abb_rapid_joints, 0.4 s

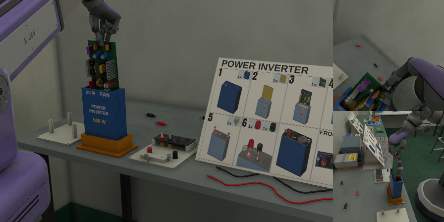R joints 1 105 146 -8 -69 15, 768 -14 330, 0 2 -100, 97 -25 0, 0, tips 15 44 121, 23 57 121, 7 55 122, -8 29 64, -17 31 57. Torso joints 628. Base. Camera -546 -453 535, 94 18 -29, 18 -98 -2
MoveAbsJ [0.5,104.9,145.6,-7.9,-68.8,15.0], vmax, fine, tool0;
g_MoveTo 0.0;
Set_thumb [15.1,44.4,120.6];
Set_index [23.2,57.0,121.5];
Set_middle [6.6,55.3,122.5];
Set_ring [-7.8,28.7,64.4];
Set_little [-16.7,30.7,56.6];
Set_torso [628.0];
Set_base [0.0,0.0,0.0];

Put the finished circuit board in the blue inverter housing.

MoveAbsJ [0.7,102.6,144.9,-7.9,-66.5,15.2], vmax, fine, tool0;
Set_thumb [14.2,63.6,110.5];
Set_index [22.2,48.8,118.7];
Set_middle [4.8,44.6,117.1];
Set_ring [-8.1,28.8,62.7];
Set_little [-16.6,31.1,57.7];
